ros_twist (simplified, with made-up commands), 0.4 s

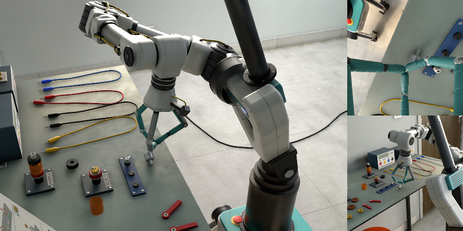R 419 10 17, 14 0 -99, 99 -5 14, 3, tips 0 -5 167, 8 3 168, -9 5 168. Camera 668 879 766, -27 -77 -57, -94 33 0

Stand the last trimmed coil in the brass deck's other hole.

twist: {linear: {x: 0.048, y: 0.015, z: 0.016}, angular: {x: 0.18, y: -0.33, z: -0.79}}
gripper: {position: 0.000}
thumb: {thumb_x: 0.000, thumb_y: 0.000, thumb_z: 0.000}
index: {index_x: 0.000, index_y: 0.000, index_z: 0.000}
middle: {middle_x: 0.000, middle_y: 0.000, middle_z: 0.000}
